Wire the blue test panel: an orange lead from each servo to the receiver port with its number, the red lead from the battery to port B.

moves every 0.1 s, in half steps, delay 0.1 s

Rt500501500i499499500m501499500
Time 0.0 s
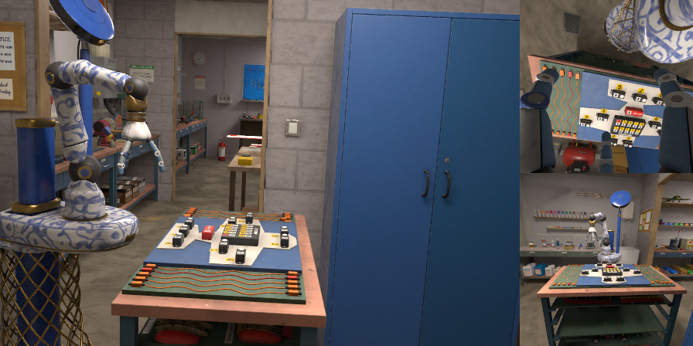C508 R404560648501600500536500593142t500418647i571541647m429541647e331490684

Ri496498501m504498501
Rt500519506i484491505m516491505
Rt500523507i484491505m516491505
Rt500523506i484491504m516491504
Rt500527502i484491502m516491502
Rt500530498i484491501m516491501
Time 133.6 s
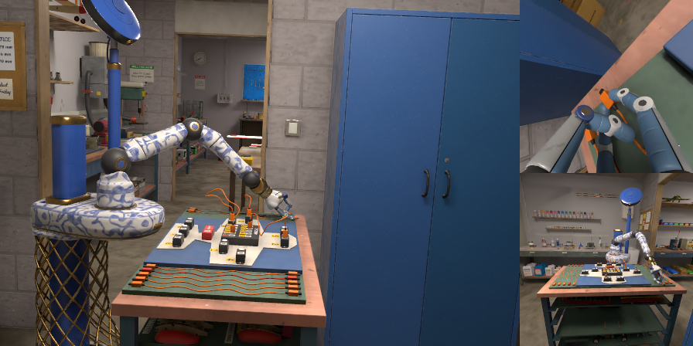C508 R542627788575565516437576487022t500528602i514503648m486504648e431537769

Ri488500495m513499495
hold
hold
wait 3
Rt500500499i485496493m515496493
Rm515495492
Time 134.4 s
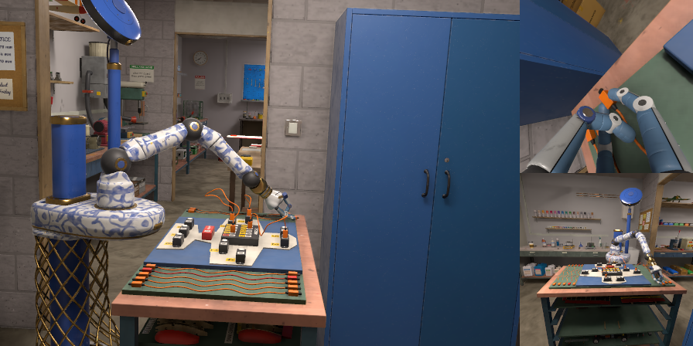C508 R542627788575565516437576487022t500528602i514503648m486504648e431537769

hold
Rt500500501m515497493
Ri485498493
hold
Rt500500498
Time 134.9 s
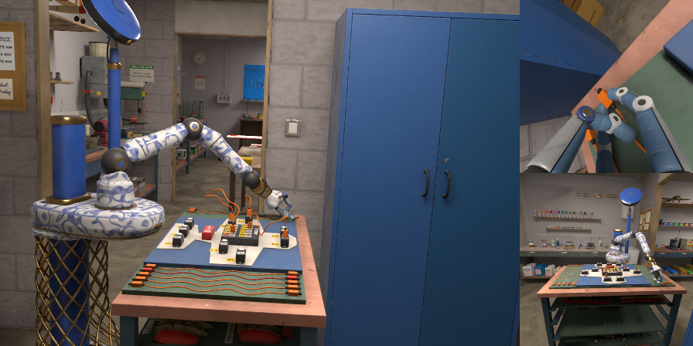C508 R542627788575565516437576487021t500528602i514502648m487502647e431537769

hold
hold
R500496500
R500488500
R499474498501500502500
R496462495504502502500
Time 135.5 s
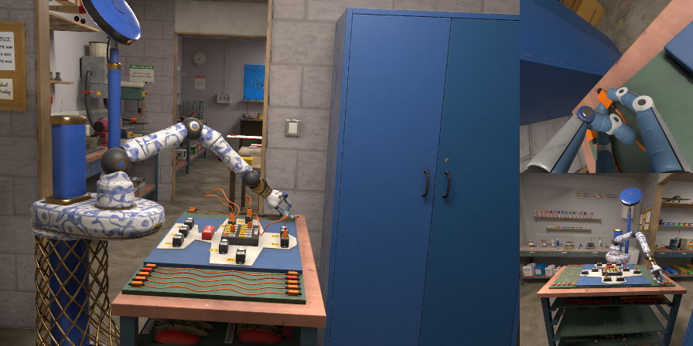C508 R542625788575565516437576487021t500528600i514502647m486502647e431535768

R495446484511506507500
R489436473518508513500
R482430453528514521500
R471430436536518525500
R463436416542522533500
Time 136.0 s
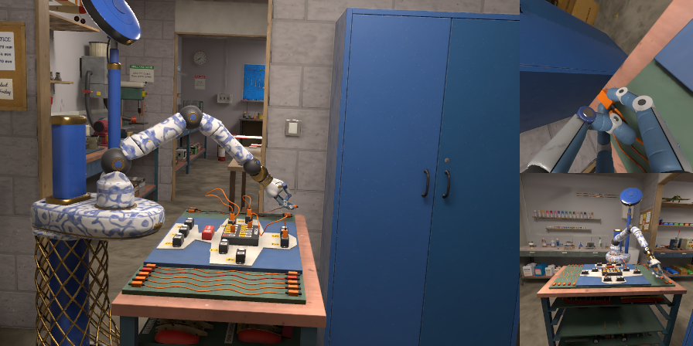C508 R540613782570569519430571501021t500528600i514502647m486502647e433522750

R455446400546526538500
R454454388548528541500
R449464387548530543500
R448466382546532548500e462512358
R448468382543532547500
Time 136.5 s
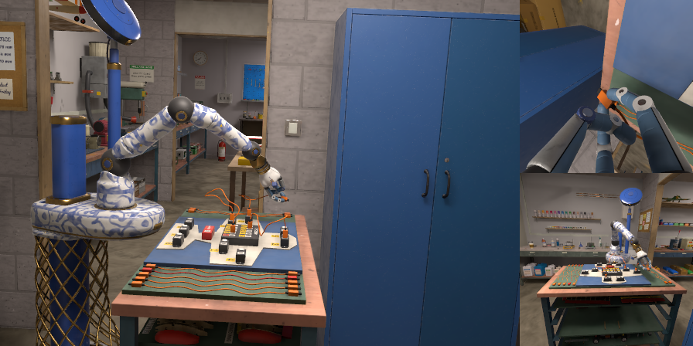C508 R528600757553578533418537544021t500528600i514502647m486502647e429515704

R450470384540532550500
R450472381539532551500
R450472381537532552500
R448472382534534555500
R448472382531534557500
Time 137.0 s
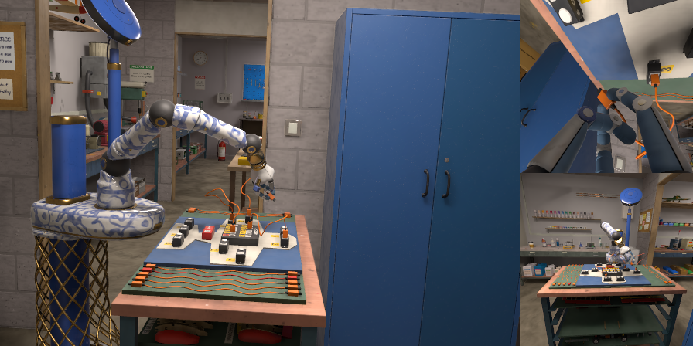C508 R513593726531582549432483571021t500528600i514502647m486502647e418518680

R451478385528532557500
R456492394525530557500
R461510408521528555500
R469532427516524549500
R476552445513520541500
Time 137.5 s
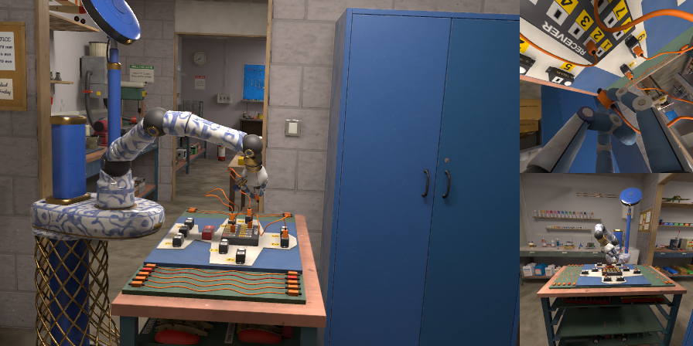C508 R500589699508577563475441576021t500528600i514502647m486502647e417526672

R485568466510514531500
R493574482505510519500
R498566494503506510500
R499552498
R500536500498500501500
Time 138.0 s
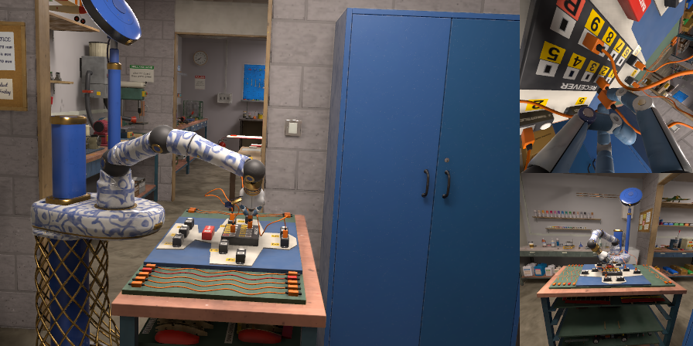C508 R496605691498573569500431573021t500528600i514502647m486502647e422540668

R500522500
R500510500
hold
hold
hold
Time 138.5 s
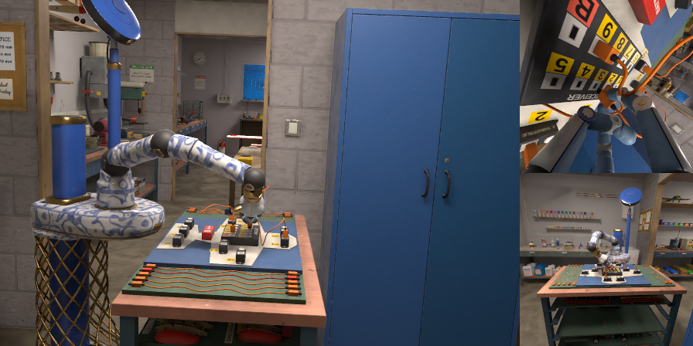C508 R496611691497573568500432573021t500528600i514502647m486502647e423542668

R500500500
hold
hold
hold
hold
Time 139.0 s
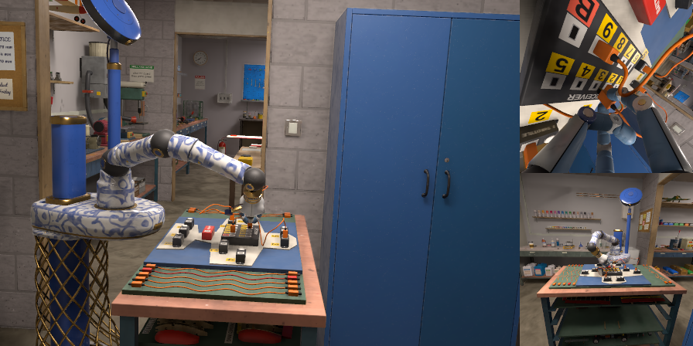C508 R497611691497573568500432573021t500528600i514502647m486502647e423542668

hold
hold
hold
hold
R497502500500502497500
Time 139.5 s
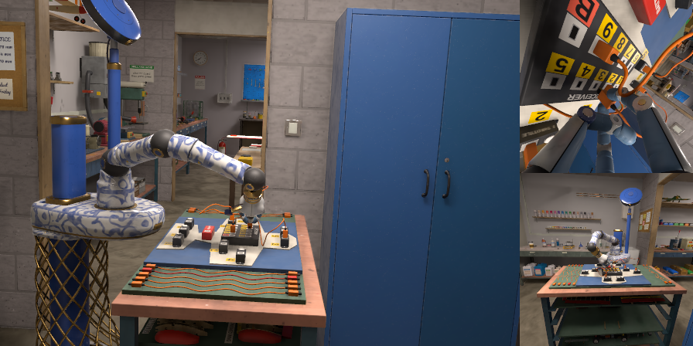C508 R497611691497573568500432573021t500528600i514502647m486502647e423542668

R497506500502504496500
R496506498502506496500
R497506497502506496500
R499508498
R499510498
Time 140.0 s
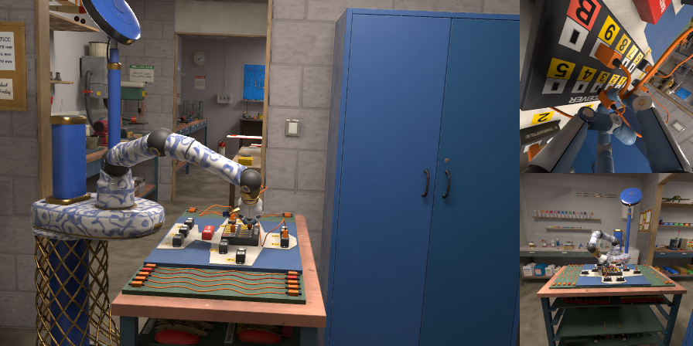C508 R496612690502572569501431572021t500528600i514502647m486502647e420541666

R500512500
R500514500
R500518500
R500522497
R500524497
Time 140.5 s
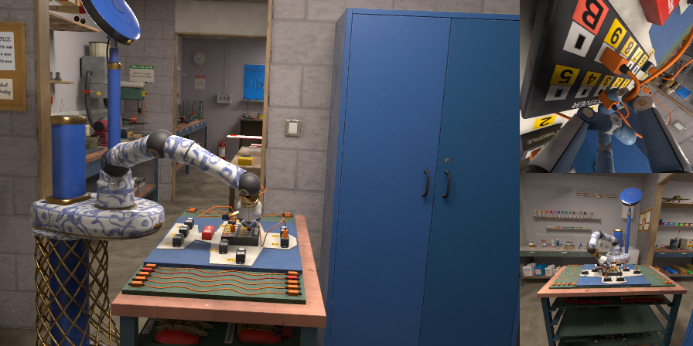C508 R496615690503572569501431572022t500528600i514504648m487504647e421543665

R500522500
R500514500
hold
R500504503
R500496503
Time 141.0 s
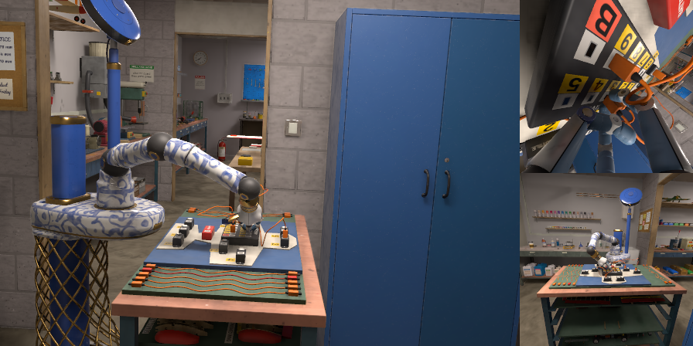C508 R496618689503572569501431572022t500528600i514505648m487504648e421545665

R501494502
R500496500
hold
hold
hold
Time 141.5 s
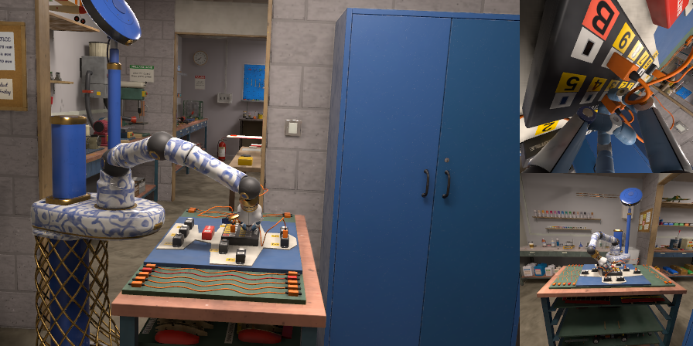C508 R496618690502572569501431572022t500528600i514503647m487502647e421544665

hold
hold
Rt500500503i504503500m496503500
Rt500500502i506504499m494504499
Rt500500499i506504499m494504499
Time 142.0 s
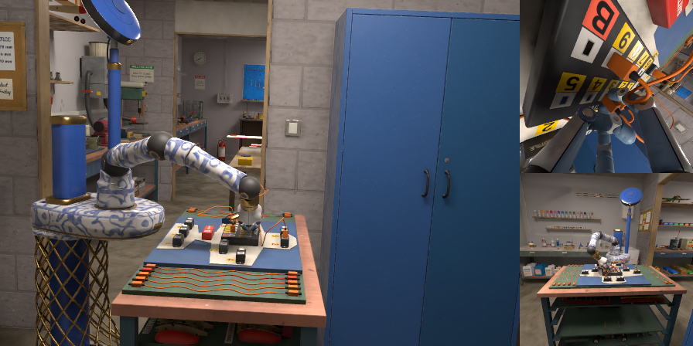C508 R496617690502572569501431572023t500528602i515503647m485503647e421544665

Ri507504499m493504499
Ri504504500m495505500
Ri501504500m498504500
Rm501504501
Ri499502500
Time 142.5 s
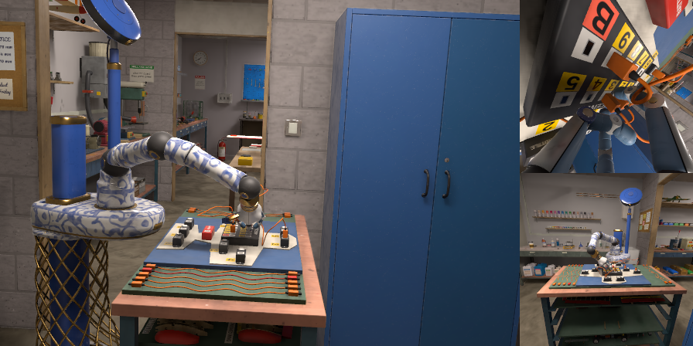C508 R496617690502572569501431572034t500528600i521510646m479509646e421544665

Rt500500501i499501500
Rt500500502
Rt500500502
Rt500500502
R500498500
R498486501
R500476503
R499474506
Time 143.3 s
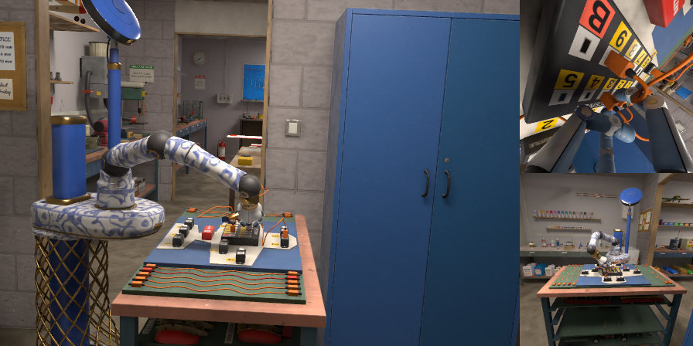C508 R496615690503572569501431572033t500528603i520511646m480511647e420542666

R499478508
R499486506
hold
hold
hold
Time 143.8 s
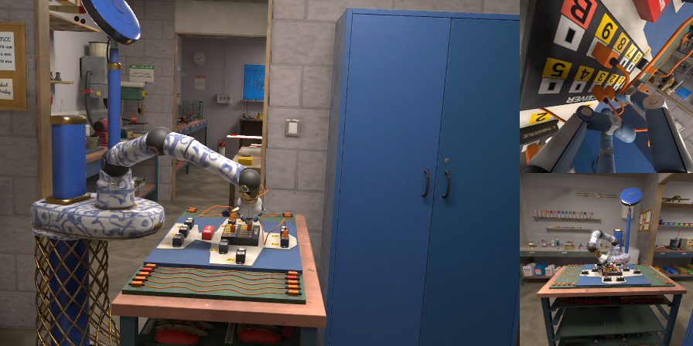C508 R496612691502572569501431572033t500528603i520511646m480511647e420540666

hold
hold
hold
Ri491495499m509495499
Ri486492493m514492493
Ri486492493m514492493
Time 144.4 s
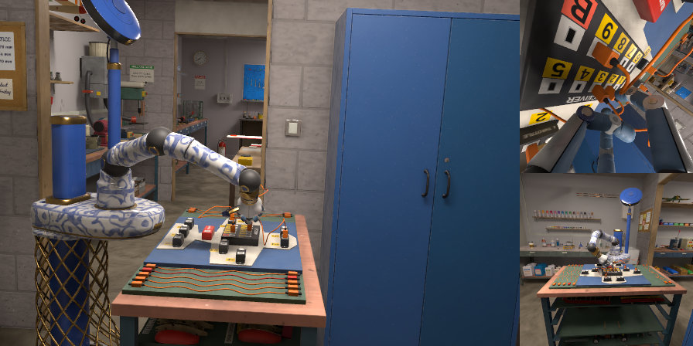C508 R496612691502572569501431572032t500528603i519511646m481510647e420540666

Ri487492492m514493492
Ri487493491m513493491
Ri487494491m513494491
Rm513496492
Ri487497492
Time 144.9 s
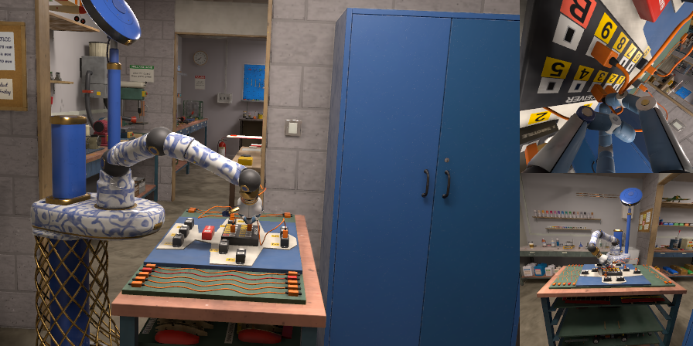C508 R496612691502572569501431572014t500528603i508502640m492502641e420540666

hold
hold
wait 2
Rt500499497i506504499m494504499
hold
Rt500500498i506504499m494504499
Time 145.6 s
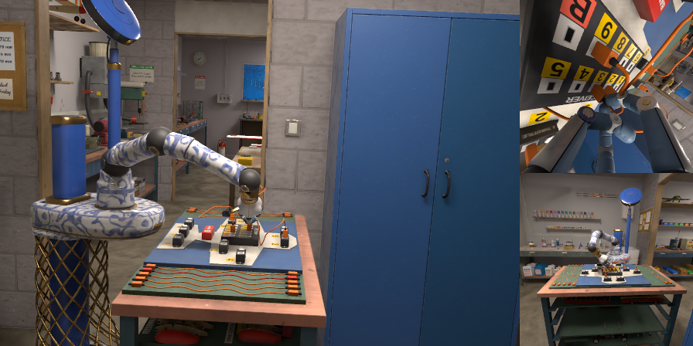C508 R496612691502572569501431572018t500528600i511504639m489504640e420540666

Ri508505501m492505501
Rt500501501i509506505m491506504
Rt500500501i505504504m495504504
Rt500500502i501502503m499502503
Ri500501503m500501503
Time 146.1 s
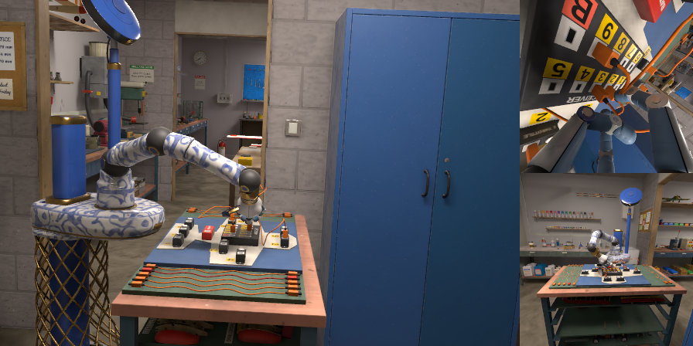C508 R496612691502572569501431572032t500528601i520510643m480510644e420540666

Rt500500499
Rt500500497
Ri500500501m500501501
hold
R499498498t500500501
R499492496
R500484490
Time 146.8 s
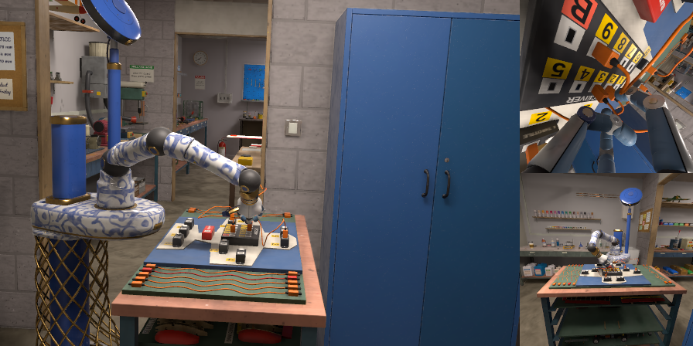C508 R496612691502572569501431572033t500528599i520511646m480512646e420540666

R500468477494500499500t500500501
R500452464487500500500t500500502
R498432447473500501500
R497418436460500501500
R498412437447500502500
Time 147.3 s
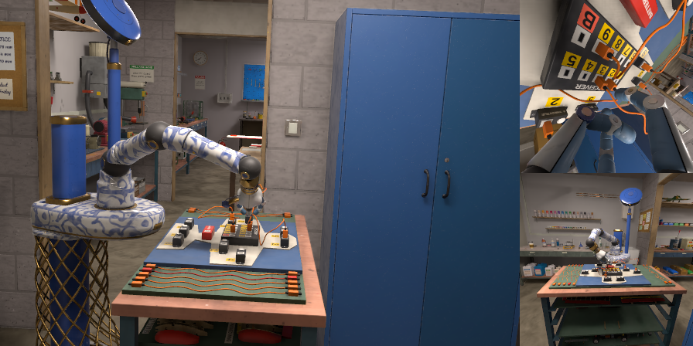C508 R496602683503579561501439579033t500528602i520511646m480512646e419534668

R497418446443500502500
R498436463453500502500
R500458477467498501500
R501480489483498501500
R500494497
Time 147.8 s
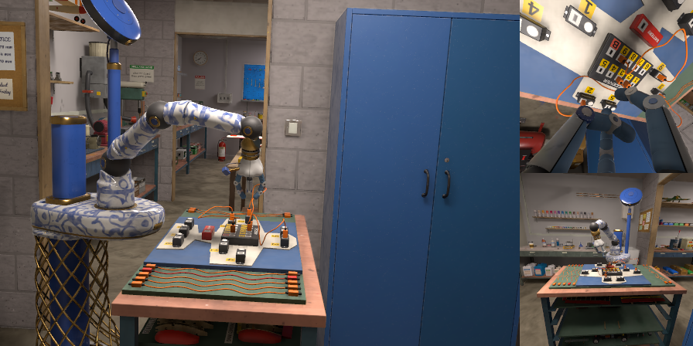C508 R495584669502597525501475597033t500528602i520511646m480512646e417519679

R500500500498500501500
hold
R500500503
R502500512500498497500
R503500523498494494500
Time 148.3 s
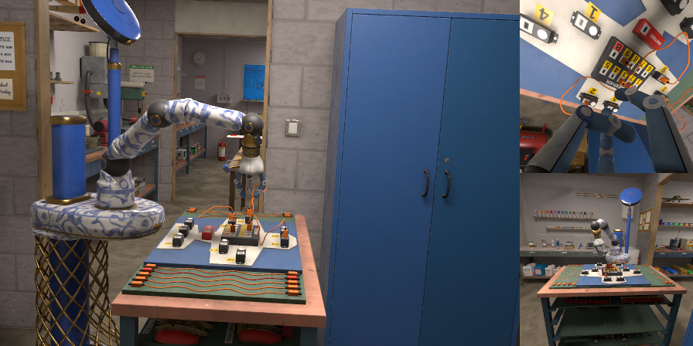C508 R495583669501598522501478598033t500528602i520511646m480512646e417517681

R508500542497488490500
R513502564496480485500
R518502589495474478500
R521502606491468473500
R523502618489466470500
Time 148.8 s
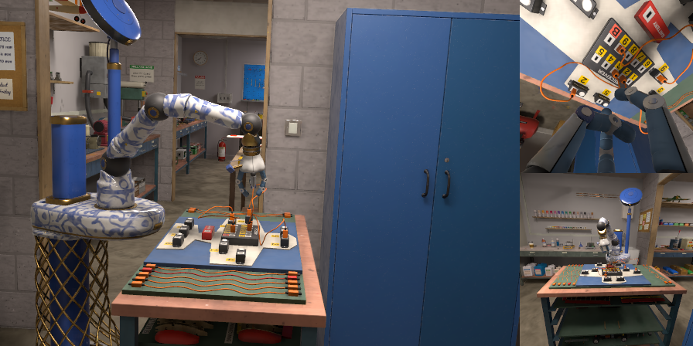C508 R498584683509598520485482597033t500528602i520511646m480512646e414511685

R525504624488464469500
R525504626486464470500
R523504628485462471500
R525504626482464471500
R525504626482464471500
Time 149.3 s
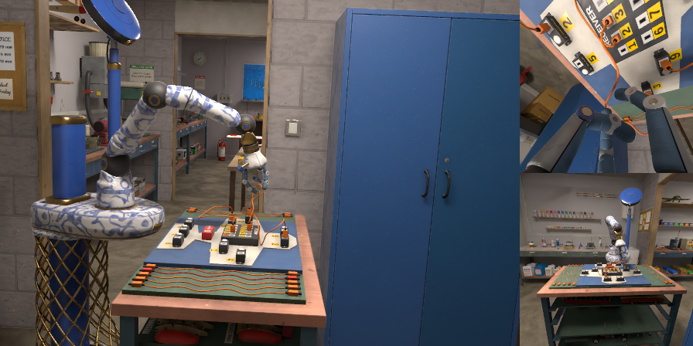C508 R507585718531594513449505586033t500528602i520511646m480512646e411501699

R525506626479464471500
R527510625477464472500
R525516624476466473500
R526526621475468472500
R526536618473468473500
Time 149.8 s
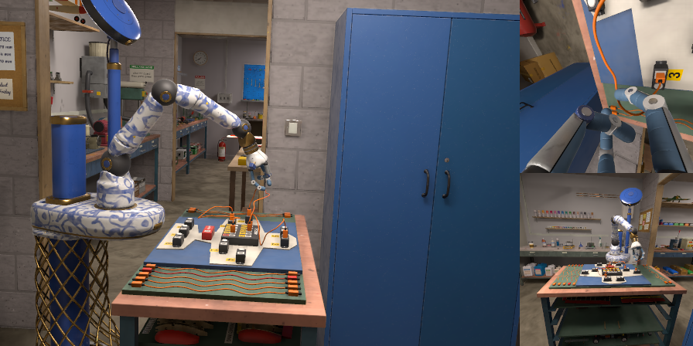C508 R514588752550586508429536561033t500528602i520511646m480512646e417501718

R525544616470468473500
R526554612469470474500e531534606
R525562614469472474500e533546607
R525568601469474474500
R524566594470476475500
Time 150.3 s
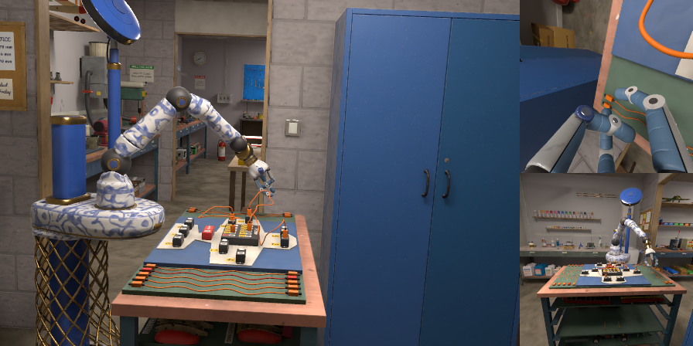C508 R521599779565576503427562530034t500528602i520511646m480512646e424508739

R523564579474480480500
R522562559479486484500
R520554538486492489500
R516542523491496492500
R512530508
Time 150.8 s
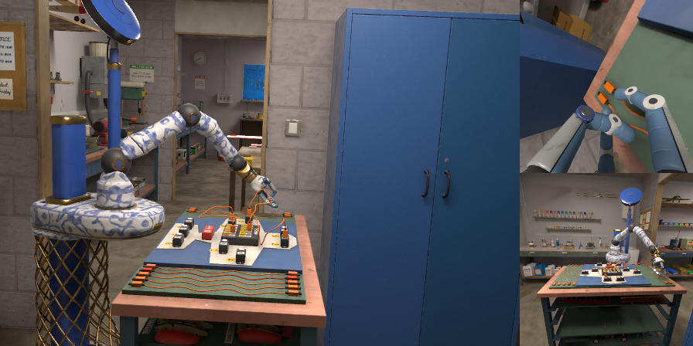C508 R526616799575566500434575503034t500528602i520511646m480512646e430524759

R507520499
hold
hold
hold
R500500500
R503502500
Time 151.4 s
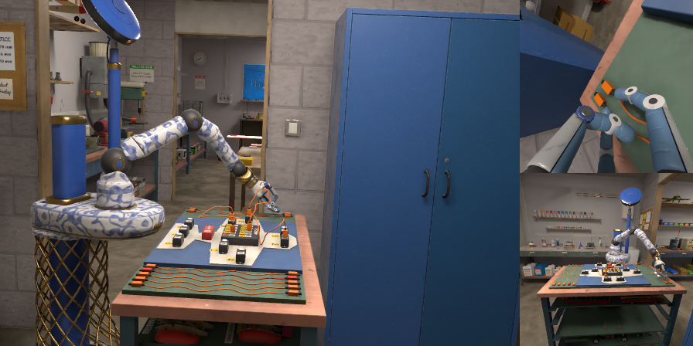C508 R528620800577564499436577501034t500528602i520511646m480512646e432528761

R514510499499498498500
R523520497
R523526497
R514524499
R508518504
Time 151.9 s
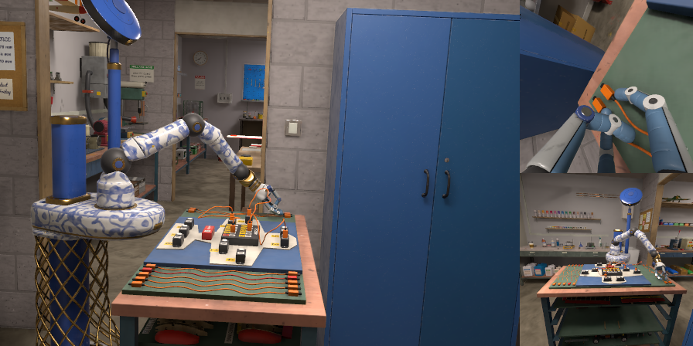C508 R532625799577564499436577500034t500528602i520511646m480512646e434534762

R503510510
R503504513
R502500509
R503498497
R506500488
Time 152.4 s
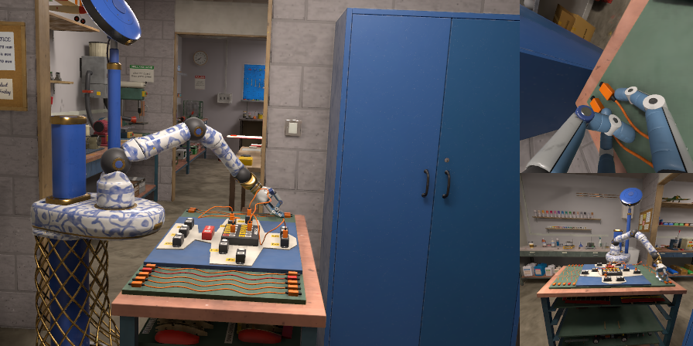C508 R533627802577564499436577500033t500528602i520511646m480512646e435536763

R514500489
R521500494
R519502498
R513502500
R506502501
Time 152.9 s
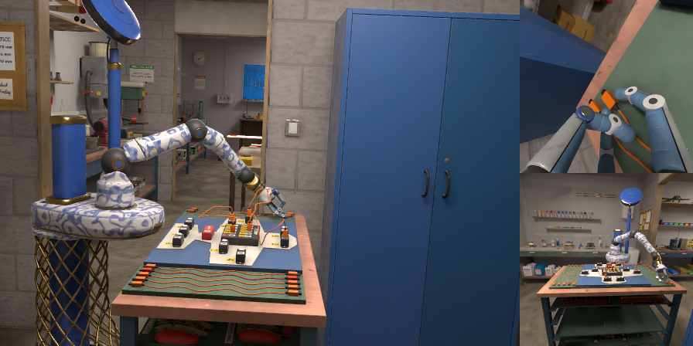C508 R537627800577564499436577500033t500528602i520511646m480511646e437538762

Ri500501501
Ri500502501m499501501
Ri500503501m499502501
Rm499503502
R500504500i500504501
R500506500
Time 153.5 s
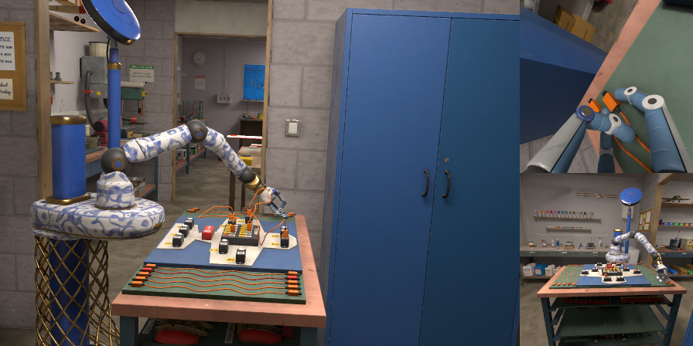C508 R537627800577564499436577500033t500528602i519511647m480511647e437538762

Ri501505501m498504501
hold
hold
Ri493496500m508496500
Ri493497501m507497501
Ri494497501
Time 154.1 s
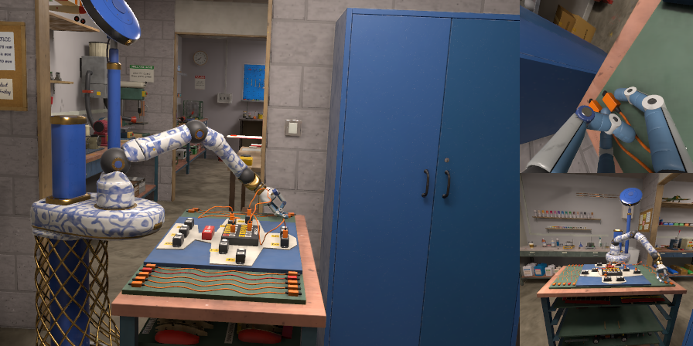C508 R537627800577564499436577500032t500528602i519510647m481510647e437539762

Ri499500501m501500501
Ri500502501m500503501
Ri499502501
Ri499502502m499503502
hold
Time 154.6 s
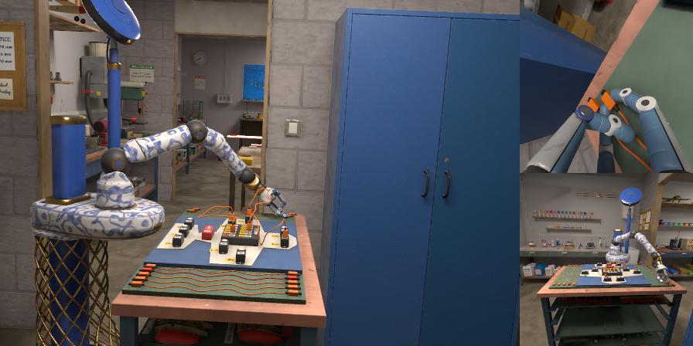C508 R537627800577564499436577500025t500528602i515507649m485507649e437539762

Ri500502502m498503502
Ri502503502m497504502
hold
Ri503504502m496504502
Ri490496496m510496496
Ri485493493m515493493
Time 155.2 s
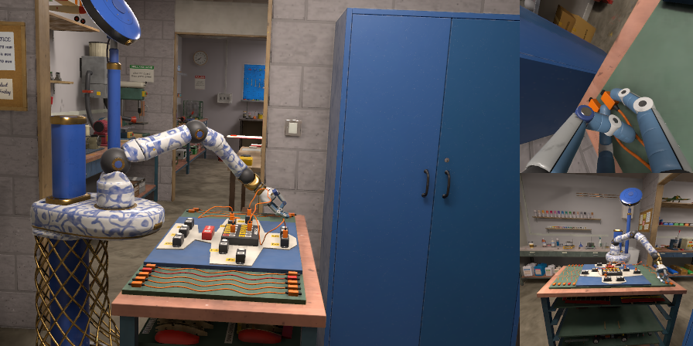C508 R537627800577564499436577500025t500528602i515506650m484507650e437539762

hold
Ri487497494m514497494
Ri487499495m513499495
Ri487500495
hold
hold
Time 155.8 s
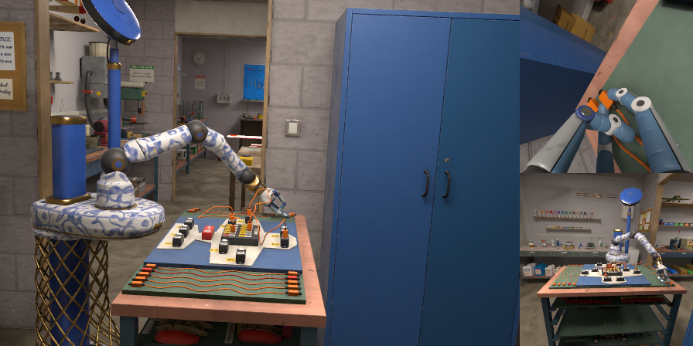C508 R537628800577564499436577500022t500528602i513503649m486504648e437539762

hold
hold
Rt500500499i487497494m514496493
Rm515496492
Rm515496493
Rt500500501
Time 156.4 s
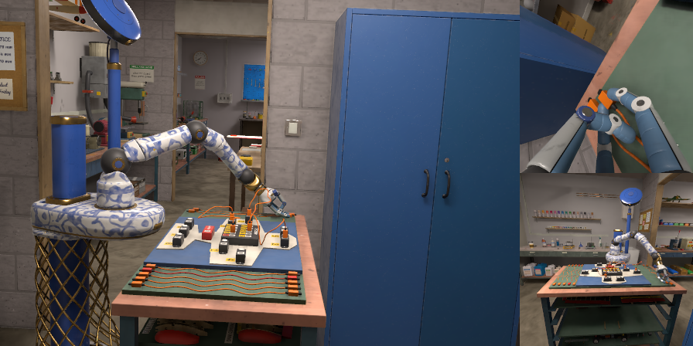C508 R537628800577564499436577500022t500528601i514502649m486502647e437539762

Ri486499494m514498494
hold
Rt500500498
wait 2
R500494500
R500488500
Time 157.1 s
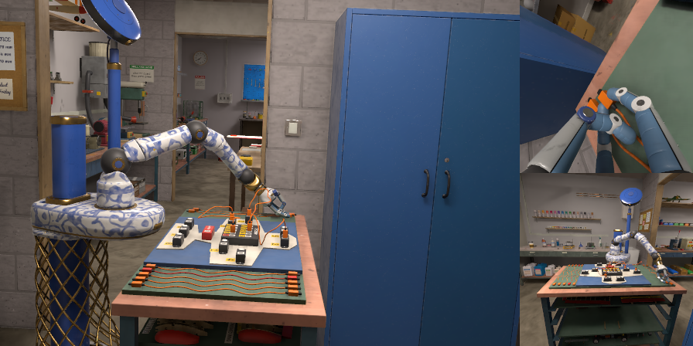C508 R537628800577564499436577500022t500528600i514502649m486502648e437539762

R499476496503500500500
R497462490505502503500
R491446473511506507500
R486436457519508511500
R480428437528512516500
